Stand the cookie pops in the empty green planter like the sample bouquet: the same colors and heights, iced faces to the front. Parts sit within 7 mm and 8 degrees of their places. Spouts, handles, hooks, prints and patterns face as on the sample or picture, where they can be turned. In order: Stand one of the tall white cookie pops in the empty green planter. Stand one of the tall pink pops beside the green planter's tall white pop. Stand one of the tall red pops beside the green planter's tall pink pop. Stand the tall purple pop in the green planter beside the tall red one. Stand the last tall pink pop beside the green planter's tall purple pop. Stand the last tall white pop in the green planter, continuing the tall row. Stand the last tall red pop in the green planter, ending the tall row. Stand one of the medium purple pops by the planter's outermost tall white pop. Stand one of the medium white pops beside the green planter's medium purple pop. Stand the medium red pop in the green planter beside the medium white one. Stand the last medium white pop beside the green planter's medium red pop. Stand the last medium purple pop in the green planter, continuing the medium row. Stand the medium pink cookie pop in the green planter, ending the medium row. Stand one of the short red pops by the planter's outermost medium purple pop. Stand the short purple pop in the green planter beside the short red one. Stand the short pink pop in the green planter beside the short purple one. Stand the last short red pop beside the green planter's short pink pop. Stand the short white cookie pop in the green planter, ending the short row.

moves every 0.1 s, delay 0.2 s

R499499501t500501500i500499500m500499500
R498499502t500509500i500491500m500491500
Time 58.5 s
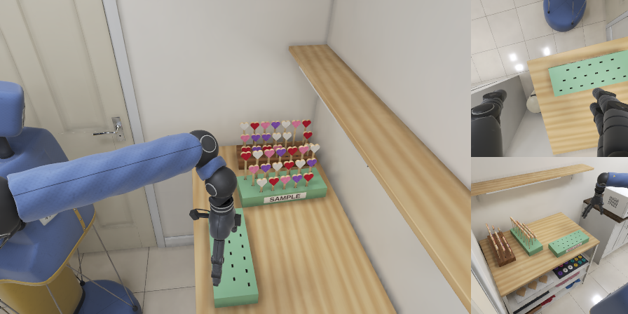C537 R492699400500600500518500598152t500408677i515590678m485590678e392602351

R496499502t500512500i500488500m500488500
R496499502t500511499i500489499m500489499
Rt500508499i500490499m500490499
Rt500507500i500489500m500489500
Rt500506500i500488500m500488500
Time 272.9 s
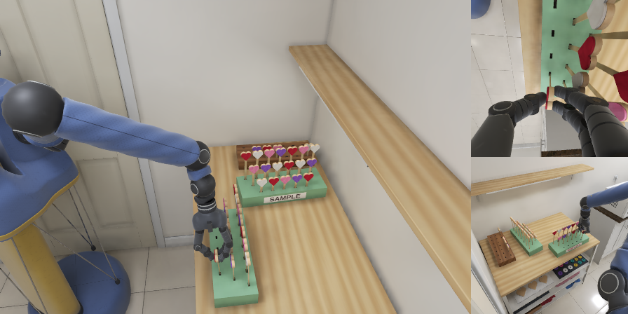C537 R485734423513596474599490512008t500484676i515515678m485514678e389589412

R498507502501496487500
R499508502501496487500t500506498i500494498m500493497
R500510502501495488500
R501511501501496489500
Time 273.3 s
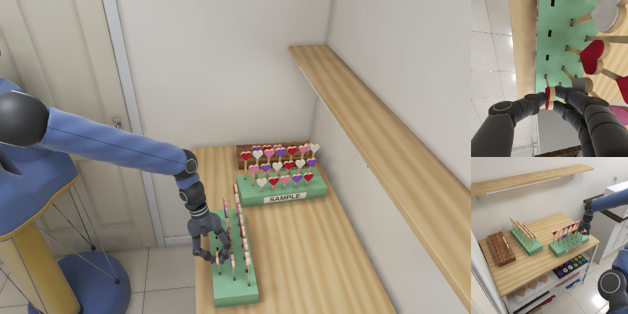C537 R485739423529593476595475517007t500485676i515515678m485515678e383592406

R500511501502497490500
R500511502502498492500
R500506501501499495500i500492497m500490496
R500501502500499498500
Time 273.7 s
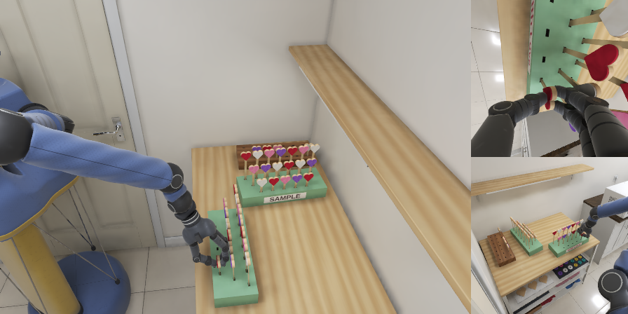C537 R486744423544588480589460521008t500485675i515516678m485516679e375597399

hold
hold
R499499501500500500500t500504499i500494498m500492497
R499498501t500501500i500498499m500497499
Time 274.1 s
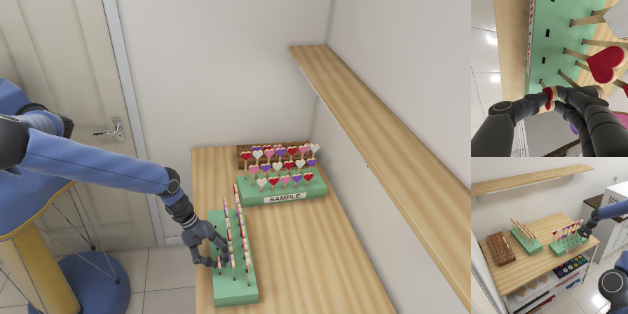C537 R486745423546587480588458522008t500485675i515516678m485516679e374599397

R499495501t500499500i500501500m500501500
R499491501t500498500i500502500m500502500
R499481501t500497500i500503500m500503500
R499474503t500501500i500500499m500500499
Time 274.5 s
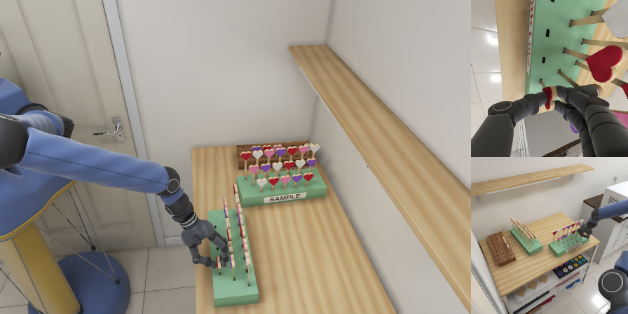C537 R486745423546587480588459522010t500484676i515517679m485517679e373599397

R496476513t500496500i500504500m500504500
R493482524499498500500m500504500
R490487536499496501500t500495501i500503500m500503500
R489488547499495501500
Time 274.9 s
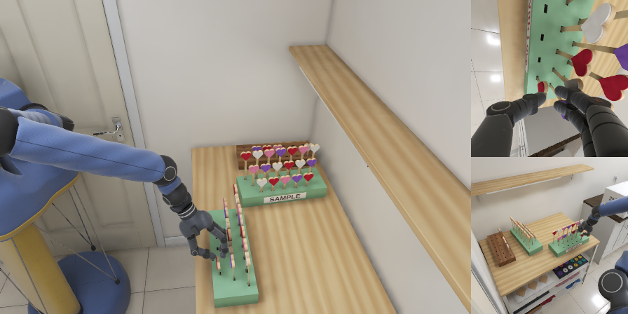C537 R485736425546587481588458522014t500482676i515519678m485519679e369594399

R490489552498495501500
R491490554498494502500t500499500
R493492555498493502500
R496494554498492502500
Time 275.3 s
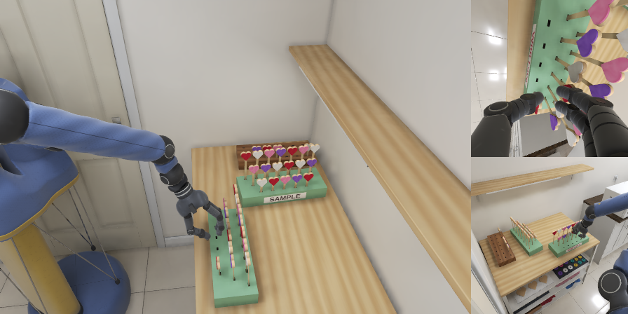C537 R480730447546587482587460530022t500478677i515522678m485522679e374588404

R498494553498491502500
R500495554498489502500
R503496554497488502500
R505497554497488503500
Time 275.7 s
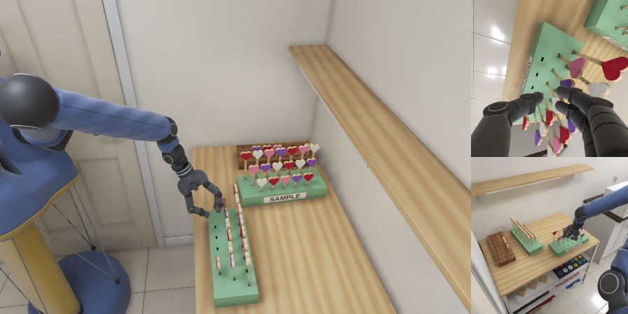C537 R479728470546588485583464542022t500477677i515522678m485522679e386585413

R507498554497487503500
R508499553496485503500
R510499553496484503500
R511499553497484503500
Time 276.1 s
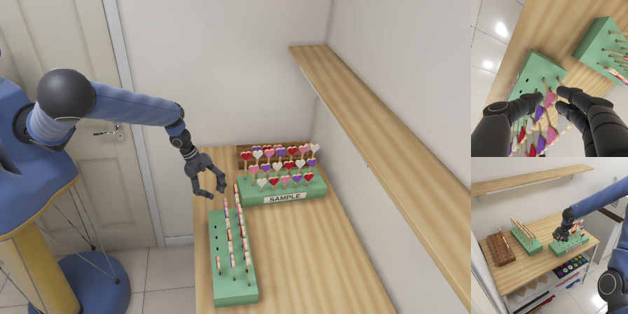C537 R482727494544589489575470559022t500477677i515522678m485522679e403586423

R512499552496484503500
R512499552496483503500
R513500552496482503500e535518526
R514501551496483503500e534519528
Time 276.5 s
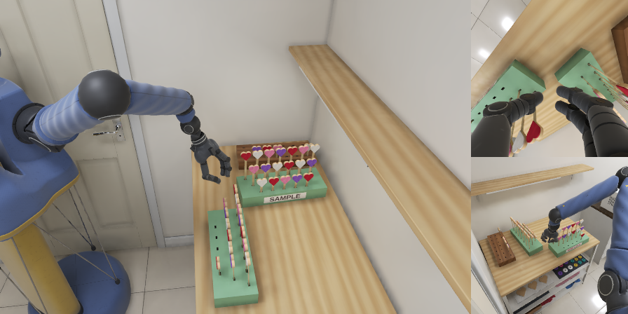C537 R487727515542591493562478576022t500477677i515522678m485522679e420592434

R515500549496484503500e532520528
R515500546497485503500e529519527
R514500542498486502500e526520524
R512501538498488502500e525526520
